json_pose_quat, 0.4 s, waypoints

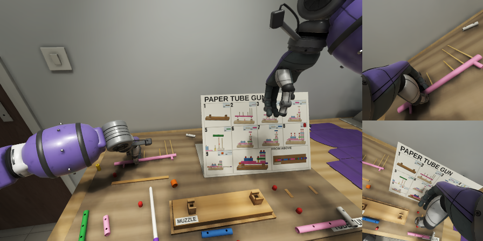R 539 -186 296, -50 0 -87, 87 0 -50, 27, tips 15 26 124, 24 68 125, 6 68 125, -10 41 66. L 589 246 25, 0 0 -100, -95 -32 0, 11, tips 15 -32 126, 24 -58 126, 6 -58 126, -10 -40 66. Base. Head 7 30. Camera 193 11 454, 86 11 -50, 13 -99 0
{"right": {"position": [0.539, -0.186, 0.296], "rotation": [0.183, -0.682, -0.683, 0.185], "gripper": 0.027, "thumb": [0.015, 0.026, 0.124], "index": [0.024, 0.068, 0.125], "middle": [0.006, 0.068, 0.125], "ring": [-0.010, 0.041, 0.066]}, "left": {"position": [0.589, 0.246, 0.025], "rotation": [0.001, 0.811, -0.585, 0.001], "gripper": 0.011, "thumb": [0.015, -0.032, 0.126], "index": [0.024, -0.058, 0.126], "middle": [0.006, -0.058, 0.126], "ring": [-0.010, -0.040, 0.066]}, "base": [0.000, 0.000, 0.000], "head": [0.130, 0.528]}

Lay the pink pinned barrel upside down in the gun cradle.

{"right": {"position": [0.540, -0.186, 0.296], "thumb": [0.015, 0.026, 0.125], "ring": [-0.010, 0.040, 0.067]}, "left": {"position": [0.583, 0.241, 0.081], "rotation": [0.000, 0.809, -0.587, 0.001], "gripper": 0.000, "thumb": [0.017, -0.049, 0.120], "index": [0.022, -0.053, 0.123], "middle": [0.006, -0.051, 0.122], "ring": [-0.010, -0.040, 0.063]}, "base": [-0.001, 0.000, 0.000]}
